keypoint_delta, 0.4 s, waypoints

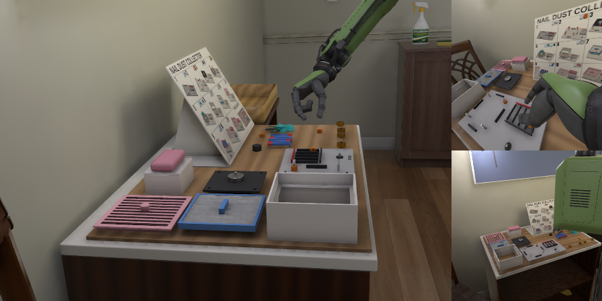R 205 332 1340, 6 70 -71, -100 8 0, 14, tips 15 27 124, 15 67 126, 6 43 74, -10 40 66. Base. Camera 1238, -2 30 95, 100 6 0

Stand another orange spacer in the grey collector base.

R499561500505501500496501500t500500500i499500500m500500501r500500500 B500500500
